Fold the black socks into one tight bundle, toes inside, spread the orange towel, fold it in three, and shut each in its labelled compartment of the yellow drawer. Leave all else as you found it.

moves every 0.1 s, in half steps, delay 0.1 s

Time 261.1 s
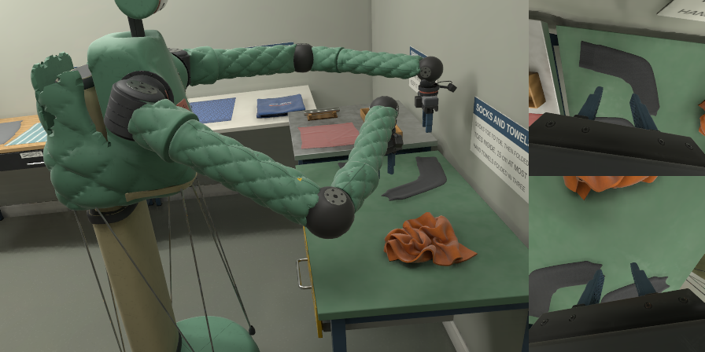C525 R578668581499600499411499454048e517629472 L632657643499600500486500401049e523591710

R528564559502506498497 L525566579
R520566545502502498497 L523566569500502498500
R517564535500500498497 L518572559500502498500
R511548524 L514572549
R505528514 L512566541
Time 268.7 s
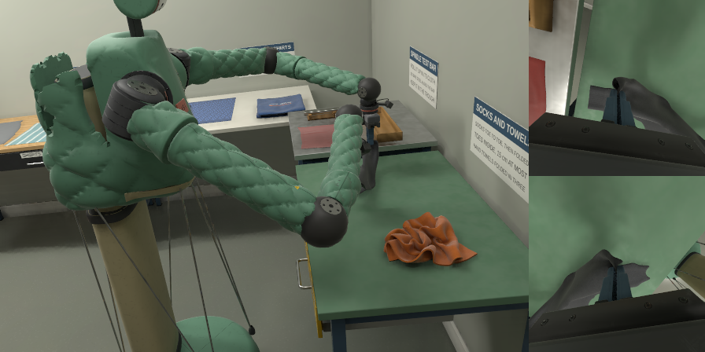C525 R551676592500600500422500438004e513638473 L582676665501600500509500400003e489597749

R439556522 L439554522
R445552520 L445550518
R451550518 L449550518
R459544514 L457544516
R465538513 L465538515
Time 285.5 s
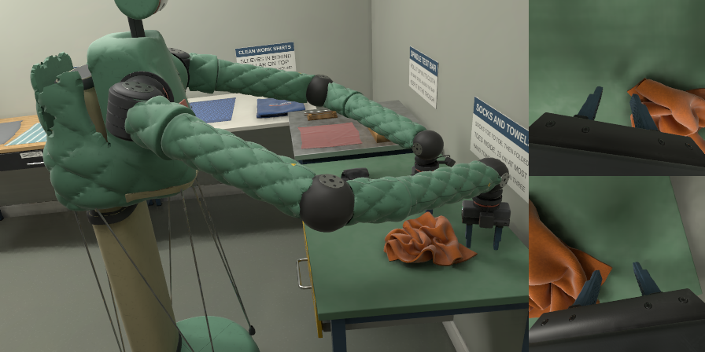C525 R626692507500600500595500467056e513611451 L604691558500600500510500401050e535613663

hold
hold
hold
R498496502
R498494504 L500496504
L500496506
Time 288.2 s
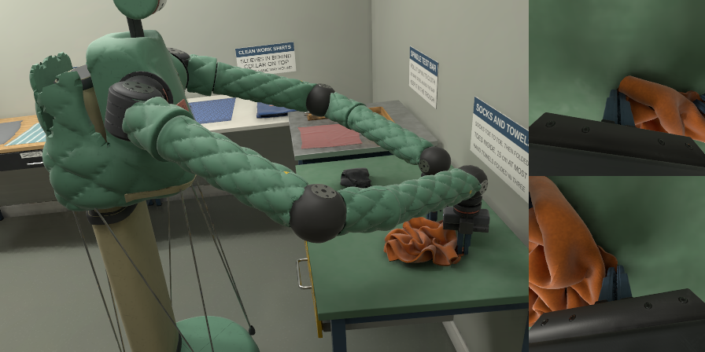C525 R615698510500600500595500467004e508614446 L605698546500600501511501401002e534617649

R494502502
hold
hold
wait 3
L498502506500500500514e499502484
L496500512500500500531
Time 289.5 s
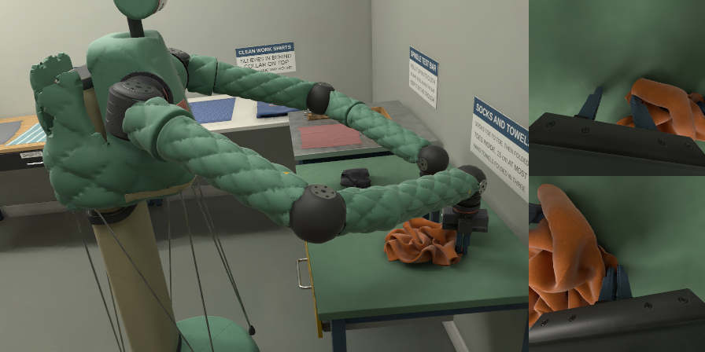C525 R614698510500600500595500467004e508614445 L604698548500600500511500401049e534616652

L495496518
L498496512
hold
hold
hold
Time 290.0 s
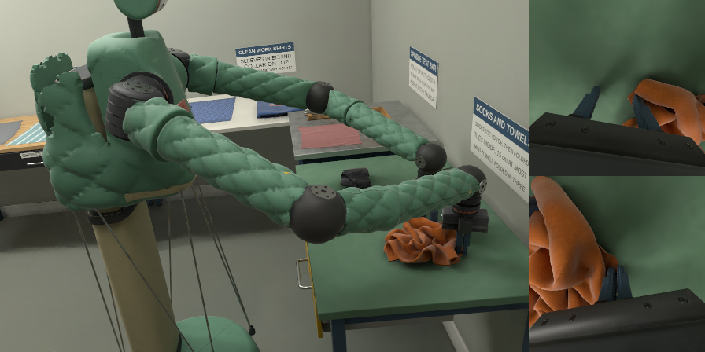C525 R614698510500600500595500467004e508614445 L604697551500600500511500401058e534616655

L498500504
L498504506
L495504516
L495502530
L494502544500500500500
L494500550e497502524
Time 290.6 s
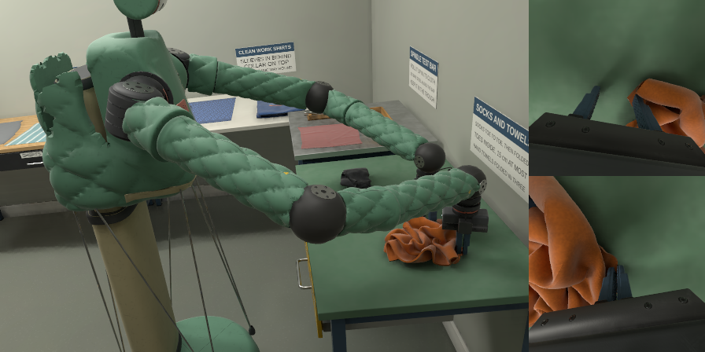C525 R614698510500600500595500467004e508614445 L604698554500600500511500401059e534617658

L494494550e497498526
L494486538502500500497e499496514
L496478510e502496490
L499470480500500500496e507494466
L499474464
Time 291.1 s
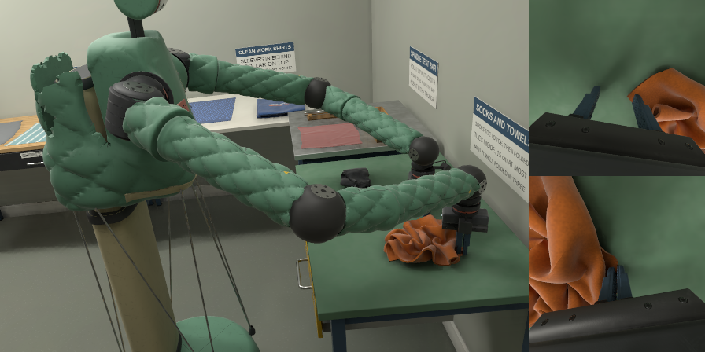C525 R614698510500600500595500467004e508614445 L603696563500600500511500401056e533615667

L502484462
L501490476
hold
L498496502
hold
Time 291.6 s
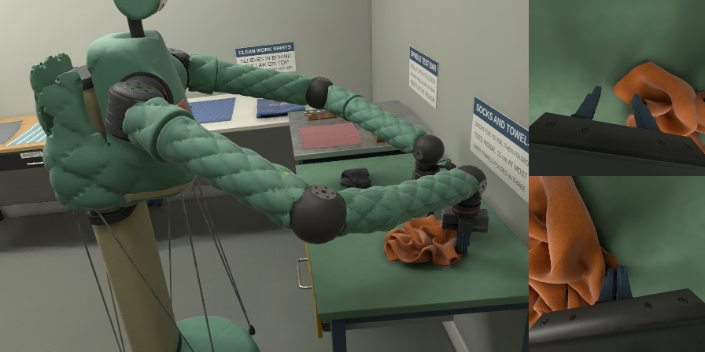C525 R614698510500600500595500467004e508614445 L604692556500600500511500401054e534614661

hold
hold
hold
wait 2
L498514500
L498530500
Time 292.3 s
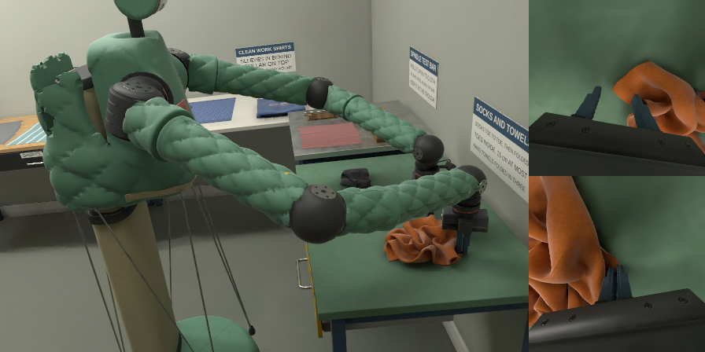C525 R614698510500600500595500467004e508614445 L604693556500600500511500401054e534614661

L496530500
L496518502500500500485
L498506498
L498502494500500500471
L498502490
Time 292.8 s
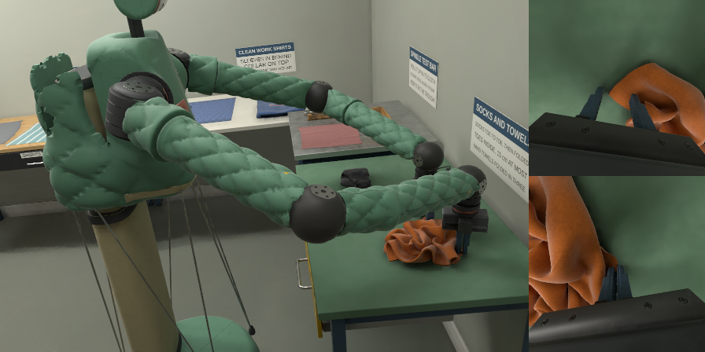C525 R614698510500600500595500467004e508614445 L603698555500600500511500401036e534617659

L500502488500500500490
L501502486500500500490
L499502486500500500492
L499502486500500500493e501502464
L498502488
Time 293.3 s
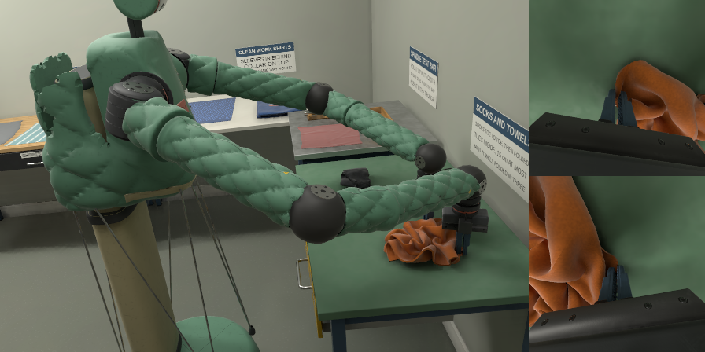C525 R614698510500600500595500467004e508614445 L604698551500600499511499401007e534617655

L498502492
hold
hold
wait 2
R500494500 L496494502
R502482500 L496482506
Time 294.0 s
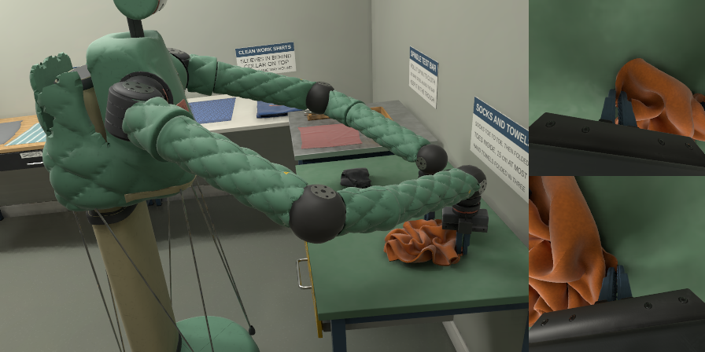C525 R614698510500600500595500467004e508614445 L604698550500600500511500401007e534616654

R508462496 L496462512
R512442496 L495442518
R510426494500496500500 L489428516
R502420494500490500500e514470505 L482420503e508468500
R490414490500482500500e506466494 L473414485500502500500e511464486
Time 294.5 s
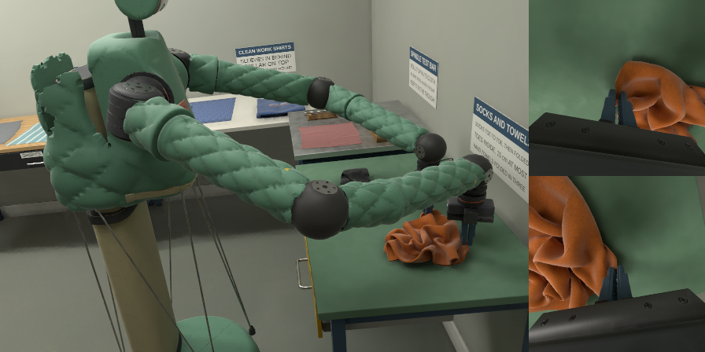C525 R617688509500600500595500468004e509610444 L603688552500600499511499401007e535612659

R481408485500474500500e499464486 L463410468e511466478
R475406483500470500500e495466482 L458404458500502500500e511466470
R473404485500468500500e495466484 L456404456500502500500e511466466
R475406485500466500500e495466486 L454406458e511464466
R477404485500464500500 L450406460500502502500
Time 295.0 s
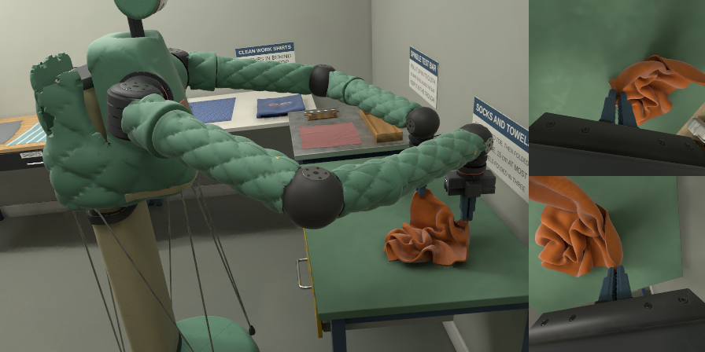C525 R612665505500600500600500490004e505599436 L595665544501600500509499400007e538601658

R479404481500462502500 L448404462500502500500
R481406481500462502500 L444408462500502500500
R483408477500460500500 L442408460500502500500
R481410477500458500500e494466490 L440408457500504502500e506464462
R481412477500456500500e498464494 L438412457e506462458
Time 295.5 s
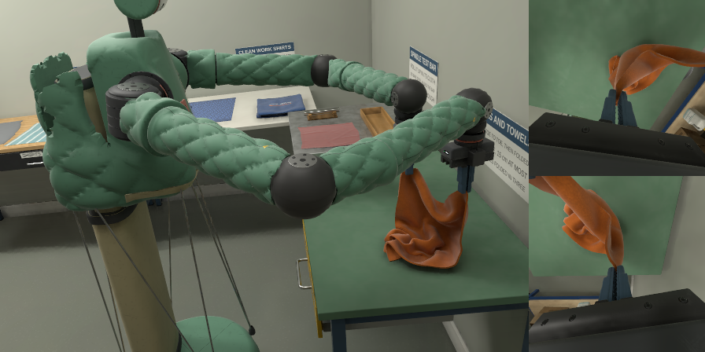C525 R608644500500600500598500521004e501589430 L583644534501600499508499400006e540591654

R481412479500456500500 L436414455500502500500e504466456
R483416481500456500500 L436416455500502500500e504466448
R483418479498456500500e500476498 L436420455
R483420481500454502500e498472498 L434418449500504502500
R483416483500454500500 L432418447
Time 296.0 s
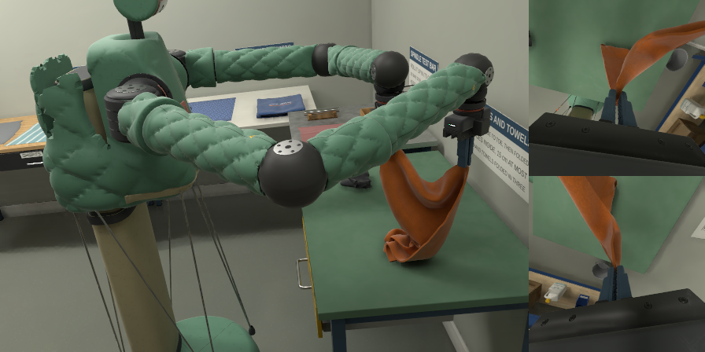C525 R604622494500600500582499557003e497580425 L567622522500600500506500400006e541580645

R479424485500454500500 L430426447500504500500
R479424485500454500500 L430428445
R481426487500452500500 L432424443500502500500e491432432
R482428489500452500500e506478502 L432428441500504500500e487424431
R480428493500452500500e504476504 L432428439e485442429
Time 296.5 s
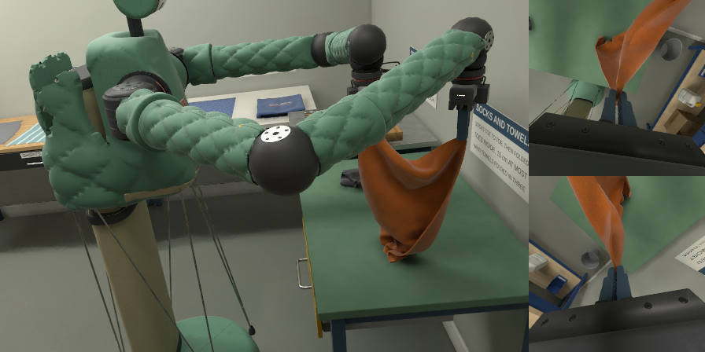C525 R599603489500600500553500585003e494573422 L550603508500600500503500400006e540567631

R480428493498454500500e504476504 L431430437e483460425
R480436495498456500500e506482506 L434436439500502500500e477436431
R482442497500458500500e502472504 L442440444500504500500e475434435
R484454499500468500500e500470504 L456452456e478456441
R488468502500480500500e502476504 L469470473
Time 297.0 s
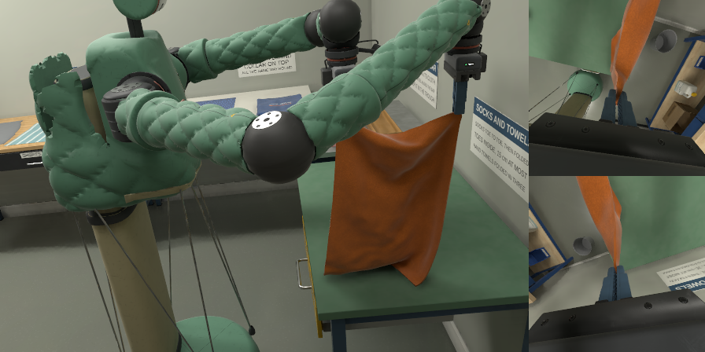C525 R595585486500600500510500600003e492565421 L533585490501600500500500400006e535548615

R494482504e506490506 L485484487
R500492504500496500500
hold
hold
hold
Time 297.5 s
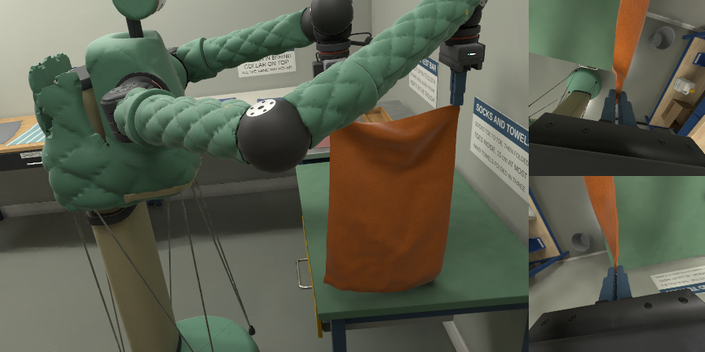C525 R594581486500600500500500600003e491561421 L529581486500600500500500400006e533545611

R494494502
R492494502 L494496504
R492494504 L494496504
hold
hold
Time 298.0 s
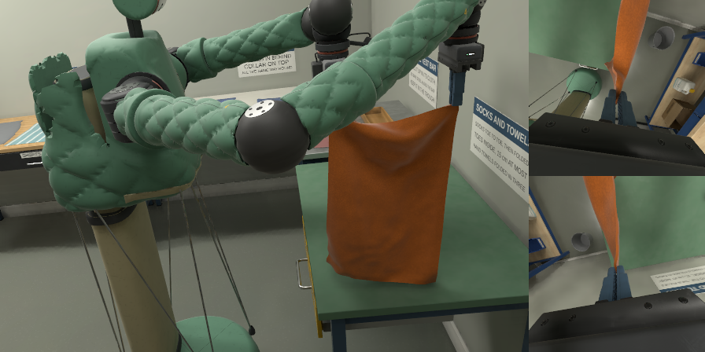C525 R593581486500600500500500600003e491561420 L529581486500600500500500400006e533545611

hold
hold
L496496504
hold
hold
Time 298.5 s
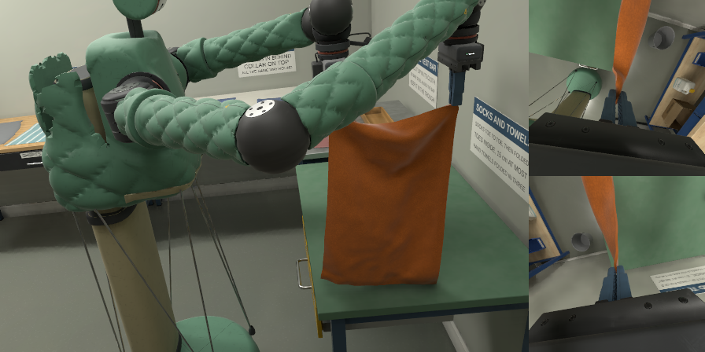C525 R593581486500600500500500600003e491561420 L529581486500600500500500400006e533545611

hold
hold
hold
hold
hold
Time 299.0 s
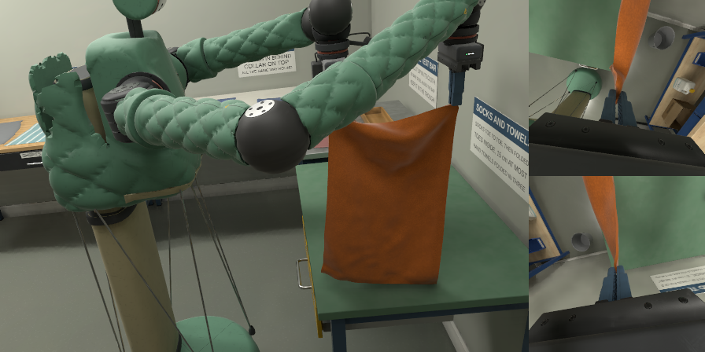C525 R593581486500600500500500600003e491561420 L529581486500600500500500400006e533545611

hold
hold
hold
hold
hold
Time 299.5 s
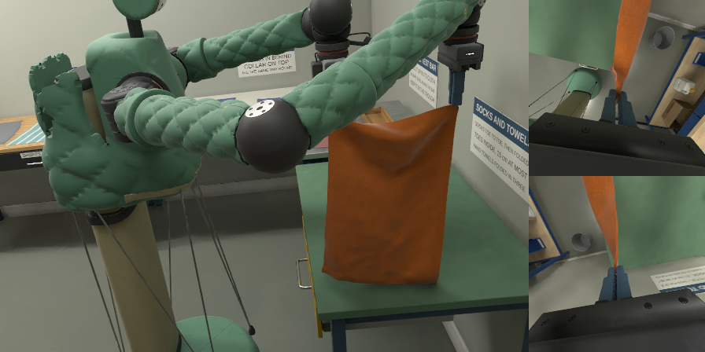C525 R593581486500600500500500600003e491561420 L529581486500600500500500400006e533545611

hold
hold
hold
hold
hold
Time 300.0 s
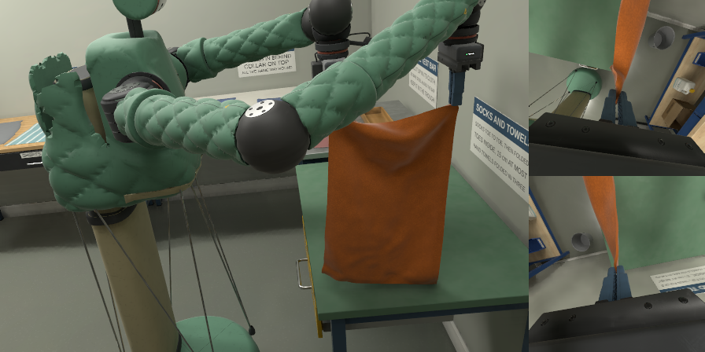C525 R593581486500600500500500600003e491561420 L529581486500600500500500400006e533545611

hold
hold
hold
hold
hold
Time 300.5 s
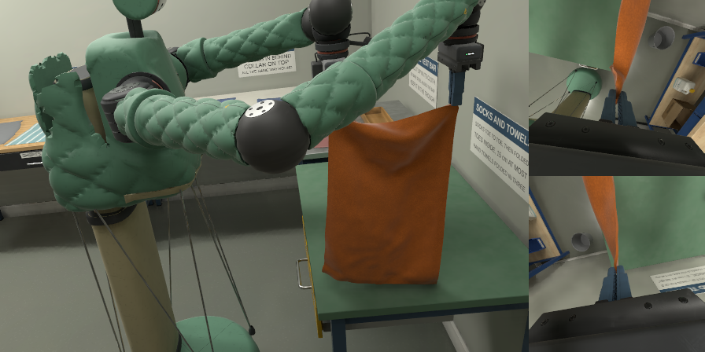C525 R593581486500600500500500600003e491561420 L529581486500600500500500400006e533545611

hold
hold
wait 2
R497500516500500500497 L497510516500500500497
R499504532 L497528532
R500516558 L498552556
